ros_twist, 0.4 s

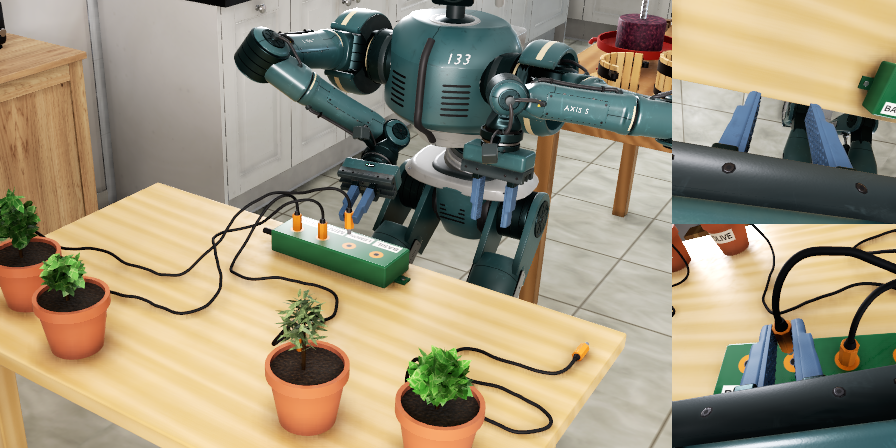R 395 -1 868, 90 15 -41, 16 -99 -1, 16. L 374 268 934, 10 1 -100, 0 -100 -1, 44. Base. Camera 1691 837 1613, -74 -50 -44, -56 83 1

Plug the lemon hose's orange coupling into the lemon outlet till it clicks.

right_twist: {linear: {x: 0.001, y: 0.000, z: -0.056}, angular: {x: -0.02, y: -0.03, z: 0.00}}
right_gripper: {position: 0.000}
left_twist: {linear: {x: 0.000, y: 0.000, z: 0.000}, angular: {x: 0.00, y: 0.00, z: 0.00}}
left_gripper: {position: 0.044}
cmd_vel: {linear: {x: 0.000, y: 0.000}, angular: {z: 0.000}}
